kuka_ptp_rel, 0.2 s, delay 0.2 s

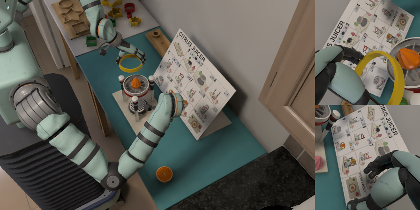R joints 23 48 5 108 102 -108 18, 459 -321 1050, 0 1 -100, 76 65 1, 53, tips 13 6 105, 18 72 106, 4 72 106. L joints 123 33 -121 116 64 -43 117, 428 -10 1048, 0 1 -100, -89 46 0, 81, tips 13 15 101, 18 -94 101, 4 -93 103. Torso joints 332. Base. Camera 93 -875 1999, 28 52 -81, 88 -48 -1

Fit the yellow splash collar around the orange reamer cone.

R: PTP_REL {A1 0.18, A2 -0.01, A3 -0.15, A4 -0.05, A5 -0.05, A6 -0.04, A7 0.13}
R: GRIP(53.2)
L: PTP_REL {A1 -4.39, A2 -5.45, A3 0.73, A4 -3.60, A5 -4.14, A6 -2.48, A7 4.43}
